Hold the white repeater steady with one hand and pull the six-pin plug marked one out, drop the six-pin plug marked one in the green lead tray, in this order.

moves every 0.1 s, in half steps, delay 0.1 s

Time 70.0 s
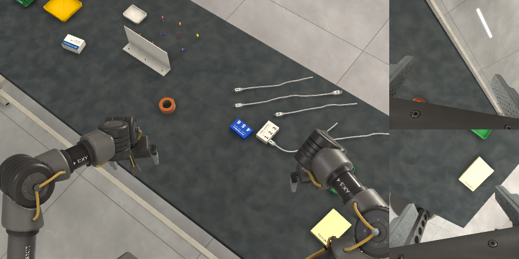C562 R553849385500600500599500511110e574768328 L427855408500600500401500489110e385764360

hold
R497500515504496502500 L500488500
R491500537508488504500e491494512 L500472500
R487502565513480507500e488496524 L500456500
R480502589520472510500 L500448500
R476502607524466512500 L500452500
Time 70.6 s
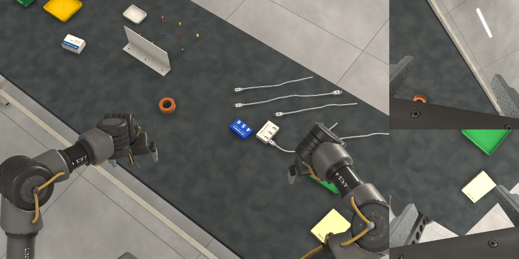C562 R551849395496600506598503521110e572767330 L427848408500600500401500489110e385761358

R475502615527462512500 L500462500
R477502617528464514500 L500478500
R475502618528464514500
R472500618528462514500
R471500619528462514500 L497500500
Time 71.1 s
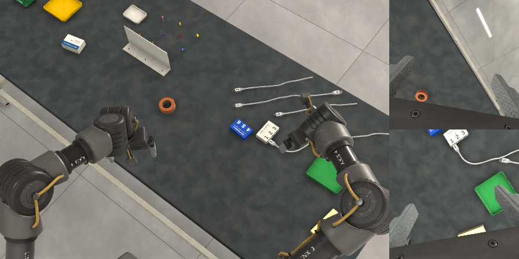C562 R545850424479595524585505552110e569772343 L427842408500600500401500489110e387757354

R475500608525466513500
R479500597524470512500
R483498576520476510500
R488498553515482506500
R490498530509490505500
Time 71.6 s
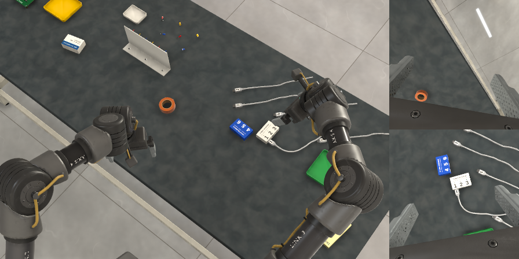C562 R538850449461586533567501575110e563780359 L427842408500600500401500489110e387757354

hold
hold
R500498500
hold
R500500500
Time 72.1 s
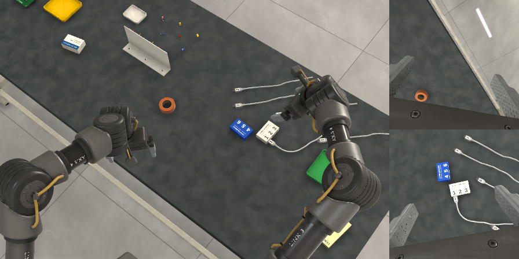C562 R538850451460585535566500576110e563781360 L427842408500600500401500489110e387757354

R499506498e500506500 L500506500e504504495
R499518498e500518500 L500518500e504514495
R500530500e500530500 L502530499e503528498
R500540500e500540500 L500540500e500538500
R500550500e501546502 L500550500e500546503
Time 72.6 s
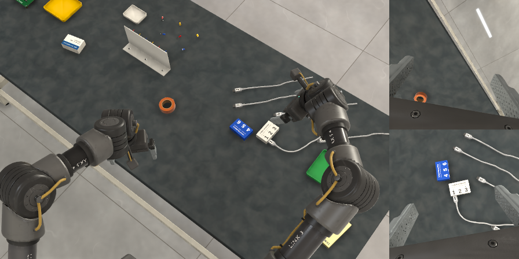C562 R538854451460585535566500576110e563784360 L427846408500600500401500489110e387760353

R500556500e501550502 L498554501e498550504
R500550500e501548502 L500550500e500548503
R500542500e500544500 L500542500e500544500
R500540500e500544500 L499542498e500542500
R500542500e500544500 L499544498e500542500
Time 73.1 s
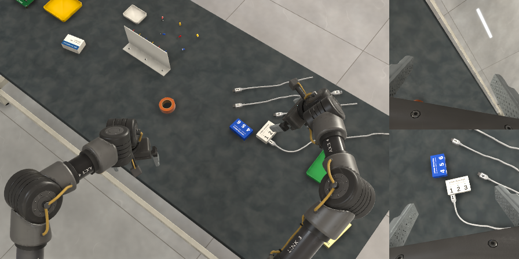C562 R538868451460585535566500576110e563799360 L427860408500600500401500489110e387774354

R500540500e500542500 L500542500e500542500
R500542500e500542500 L500542500e500544500
R500542500e500542500 L500542500e500544500
R499544498e500544500 L499544498e500544500
R499544498e500544500 L500544500e500544500
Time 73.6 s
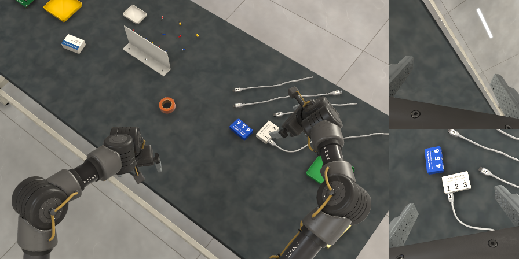C562 R538879451460585535566500576110e563808360 L427870408500600500401500489110e387783354

R500542500e500544500 L500542500e500544500
R500542500e500542500 L500542500e500542500
R500540500e500540500 L499540498e499540498
R499538498e500540500 L499540498e499540498
R500540500e500542500 L500540500e500542500
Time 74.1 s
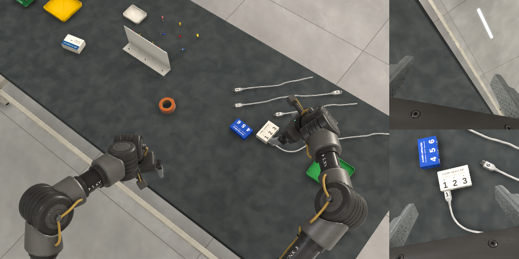C562 R538890451460585535566500576110e563819360 L427881408500600500401500489110e387794354

R500538500e500540500 L500538500e502542499
R500532500e497538500 L500532500e502538496
R499518498e496526498 L500520500e501528494
R499508498
hold
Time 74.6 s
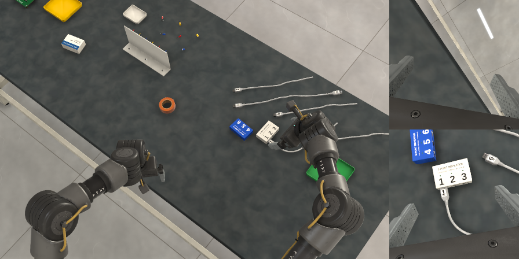C562 R538897451460585535566500576110e563828360 L427889408500600500401500489110e387804353

hold
R500502500
hold
R497500500500500500494
R491508507
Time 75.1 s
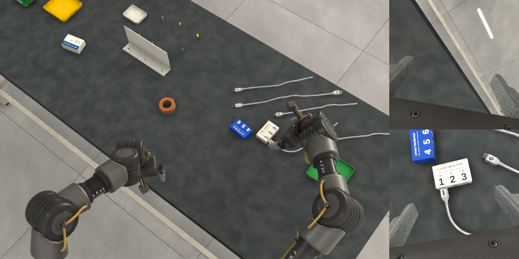C562 R538897451460585535566500575110e563828360 L427889408500600500401500489110e387804353

R481520517502500499488
R472532526
R468538530
R470540526
R476540521500500500500
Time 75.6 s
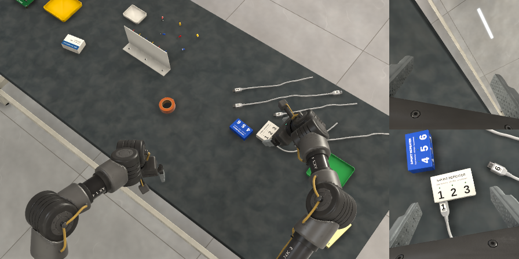C562 R531905457460585535565500576098e558833366 L427889408500600500401500489110e387804353

R482536516
R485532514
R489522509
hold
hold
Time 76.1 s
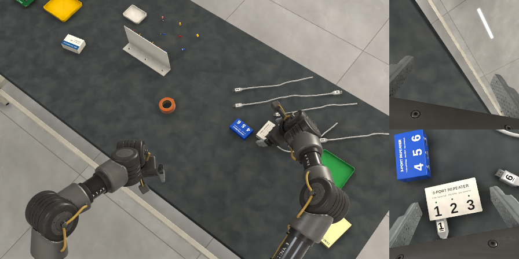C562 R528912460460585535565500576098e556837370 L427889408500600500401500489110e387804353

hold
hold
R500500500500500500460
R500500500500500500460
R500500500500500500460
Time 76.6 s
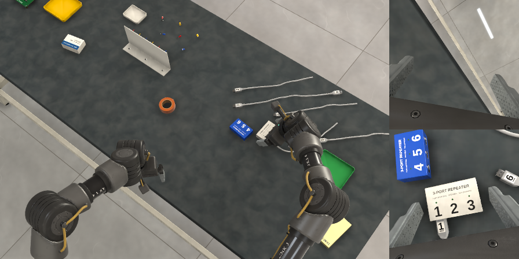C562 R528912460460585535565500576087e556837370 L427889408500600500401500489110e387804353

R500500500500500500460
R500500500500500500460
R500500500500500500490
R500500500500500500490
R500500500500500500490
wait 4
R495478494
R486456485 L500500500499498498500
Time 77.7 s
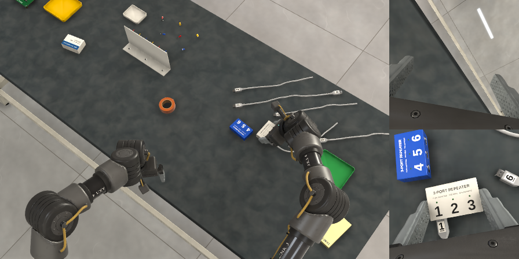C562 R528912460460585535565500576069e556837370 L427889408500600500401500489110e387804353

R471440469500494500500 L510498500496488495500
R458444452500484500500 L523496500493476491500
R445460439500474500500 L538496501486462485500
R437480428500466500500 L551496501481450479500
R430494420497460500500 L558498503479444476500
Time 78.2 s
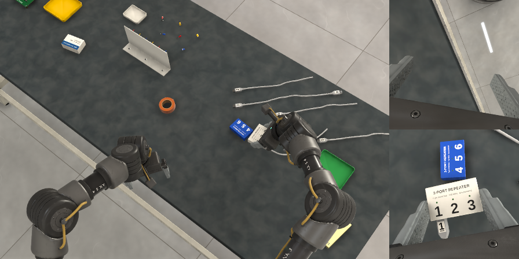C562 R518900449456585530555499583069e558828364 L433888408509599494405506469110e387807356

R428498417497460500500 L559496505479442476500
R427498415500460500500 L562494505476442476500
R428500414501460502500 L562492505478440474500
R431502417498460501500 L561494506478440474500
R434504422498462501500 L562492508478440474500
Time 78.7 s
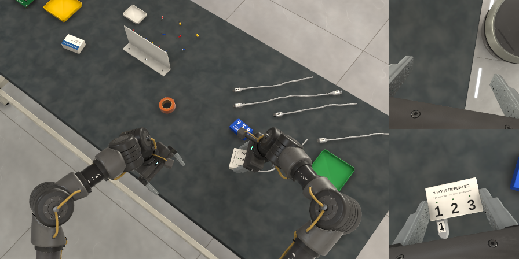C562 R499900425448585511520499598069e560822358 L451887410538591486441513420110e379821368

R444512434498466501500 L561492511478440474500
R460522452498474501500 L560492509479442476500
R476536468500484500500 L556494507480446477500
R484546479500494500500 L547494509483454481500
R491546489 L533494507489466486500
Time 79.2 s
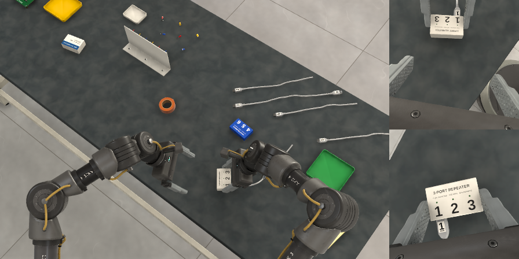C562 R489907413447585501501500600069e558823360 L465885412561579495488503401110e372833374

R498538497 L521496504493478491500
R500522500 L511498501
hold
R499500498
hold
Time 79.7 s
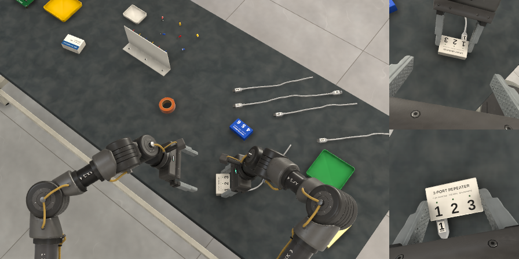C562 R489912413447585501501500600069e559825362 L468885413564577499498500400110e372836375

hold
R500500500500500500526
hold
hold
L500498500500498500500
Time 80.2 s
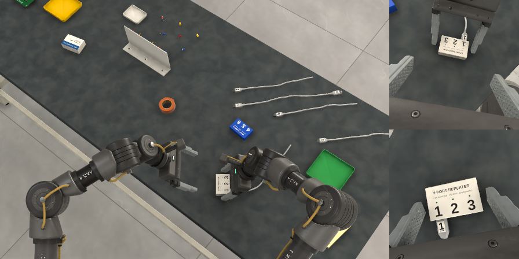C562 R489912413447585501501500600094e559825361 L468885413564577499498500400110e372836375

hold
hold
R502490499
R504472499
R512454496500500497490 L507508499
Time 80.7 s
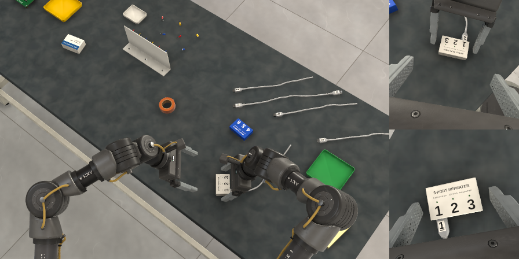C562 R489910413447585501501500600095e559824360 L468885413564577499499500400110e372836375

R525444490499500493500 L520524497
R542450483499500483469 L535538496
R553464477499500476500 L544548499
R550480476498500474479 L543546500
R539490482498500478500e491476485 L534538499
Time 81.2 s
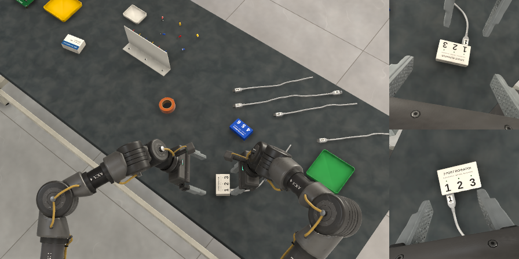C562 R500899409460592501501500600054e557814352 L477894413564577499499500400110e379842377

R524496489499500486500e499492493 L519522498
R511498494 L507510499
R503500498
L500500500
hold
R500502500500500500480 L500502500499500498489
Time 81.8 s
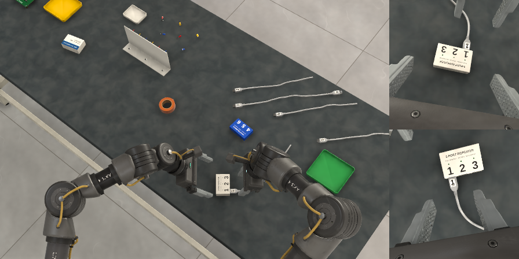C562 R503899407466594500501500600054e557813351 L479897413564577499499500400110e381843378

R493518501 L503516500
R484536499500500500475 L506532501500500500486
R483542501 L513542500
R486536501 L520542500
R487530500 L524536499
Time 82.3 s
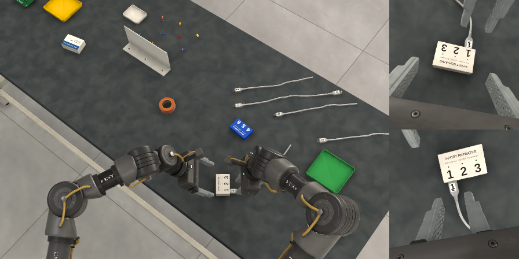C562 R501905407466594500501500600029e556816355 L481904413564577499499500400096e384848379

R489530499 L528534496
R490528500 L524528499
R491526502 L518522501
R493514501 L510512500
hold
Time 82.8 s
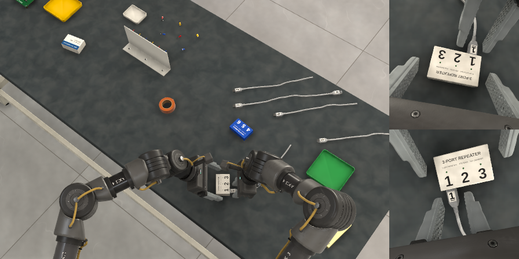C562 R498912407466594500501500600029e556818359 L487911413564577499499500400096e389852379

hold
hold
L500500500
L500500500500500500460
L500500500502500499460
L500500500502500499460
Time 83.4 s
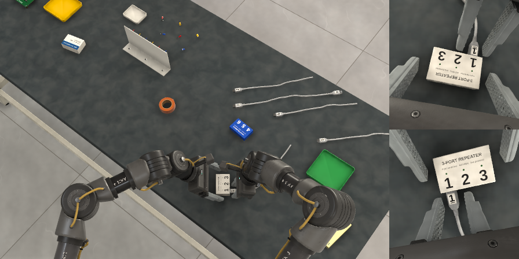C562 R498913407466594500501500600029e556819359 L487912413564577499499500400092e389853379

L500500500500500500460
L500498500500500500460
L500498500500500500490
R500500500500500500470 L500498500500500500490
L499500498500500500490
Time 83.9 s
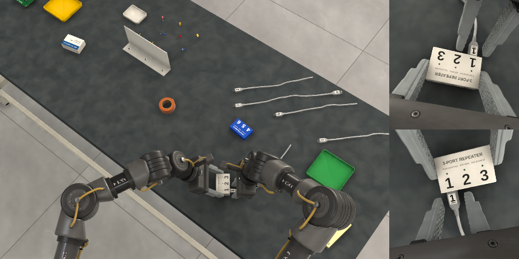C562 R498913407466594500501500600029e556819359 L487912413565576500499500400069e389853379

L499500498
hold
hold
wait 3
R504500499
R509500498
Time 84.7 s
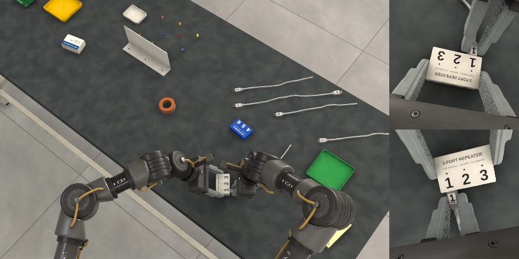C562 R498913407466594500501500600013e556819359 L487912413565576500499500400069e389853379

R513500500 L496500501
R517500499 L494500502498502501500
R520502500 L490500503
R523502500
R526502498
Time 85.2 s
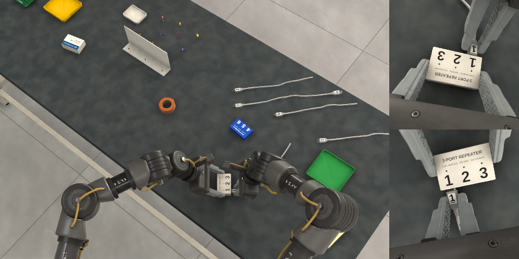C562 R500913407465594500501500600013e557819358 L488912413565576499499500400069e389854379

R517498499 L494500499500502500500
R510498500
hold
R500500500
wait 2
R503476498
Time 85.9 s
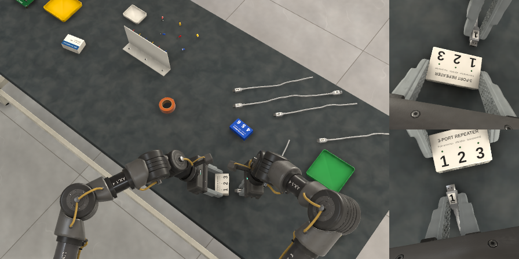C562 R504913407466594500501500600013e559819357 L487912413565576498498500400069e388853379

R507450499
R513424500
R518410501
R536406505500504500500
R556412510500508500500
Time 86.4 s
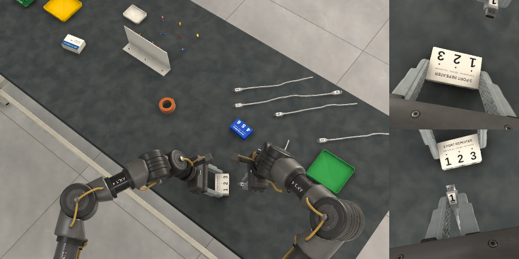C562 R508894408466594501502500600013e559811348 L487912413565576498498500400069e388853379

R579434517500520500500
R596456522500530500500
R605478525499534498500
R609488527499532498500
R610492528499532498500
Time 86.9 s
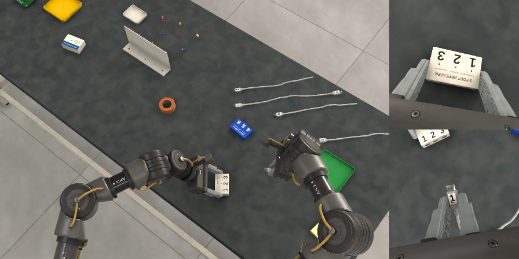C562 R530883413466594508523500597013e562809341 L487912413565576498498500400069e388853379

R613494529502534499500
R613494529502534499500
R612498527500532497500
R608512525499530498500
R602530524499528498500
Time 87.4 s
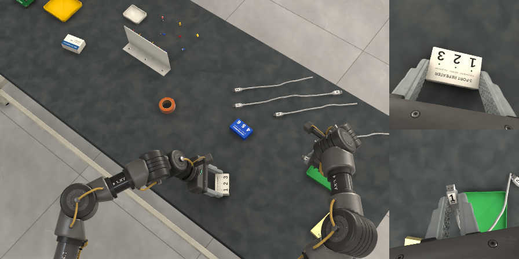C562 R561882421470594518552500586013e565813342 L487912413565576498498500400069e388853379

R583552519500518500500
R562566515
R537558509
R522542506
R510520503
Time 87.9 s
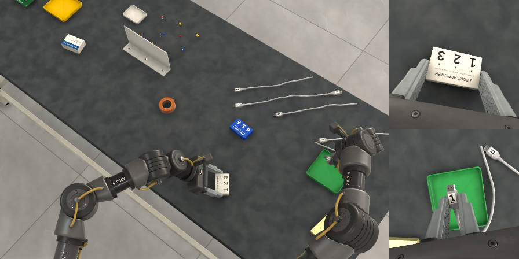C562 R575894424471594520558501581013e568821347 L487912413565576498498500400069e388853379

hold
hold
R499500498
hold
R497508500
R491522502
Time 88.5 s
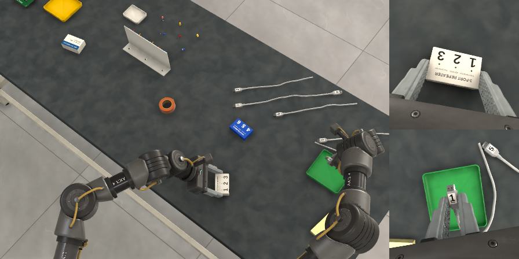C562 R576896424472594520558500581013e569823347 L487912413565576498498500400069e388853379

R487536503500502497500
R487542503
R488542501
R493540501
R496536501
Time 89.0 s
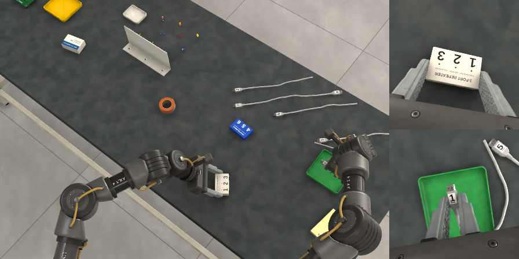C562 R573907425473594520559499581013e572828347 L487912413565576498498500400069e388853379

R498528501
R500518500
R500510500
R499502498
hold
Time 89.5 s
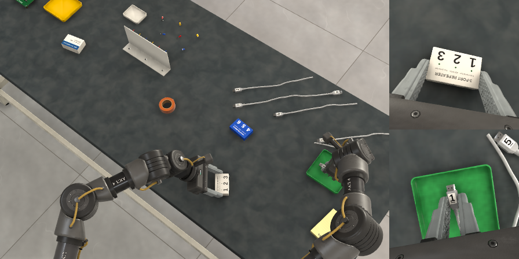C562 R573911425473594521559499581013e573830348 L487912413565576498498500400069e388853379

hold
R500500500500500500527 L500500500500500500527
hold
hold
hold
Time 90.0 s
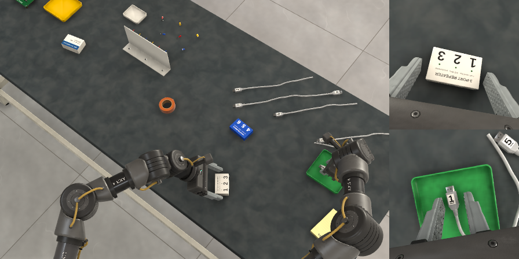C562 R573911425473594521559499581036e573830348 L487912413565576498498500400095e388853379

R500496500 L497496500
R502478499 L487478500
R502454496 L473456501
R498428494 L457432500
R488414491500498500511 L449416499
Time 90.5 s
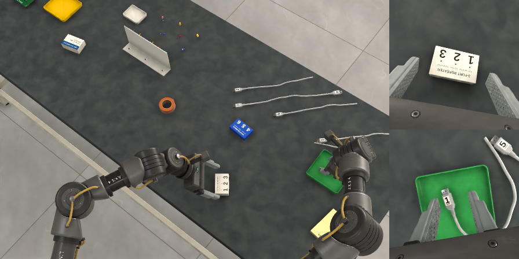C562 R573905425473594521559499581040e572828347 L483906413565576498498500400096e386850379

R456424489501488504500 L447402500
R422444484501478507521 L450398501
R401470483502474509500 L457402500
R394486484502474509517 L463414501
R391494486503474510500 L473438501
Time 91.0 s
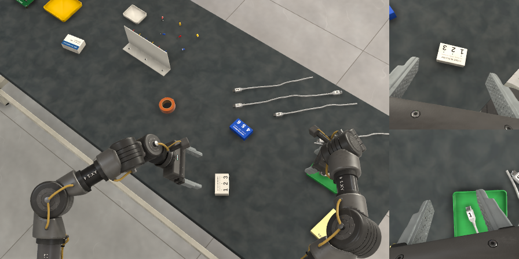C562 R554891420465592517545501590073e569818342 L470879413565576499498500400096e374833374

R391496486503474510510 L483458501
R391496486503474510500 L490478500
R389496484503474510511
R388496486503474510500
R389496484503476510510
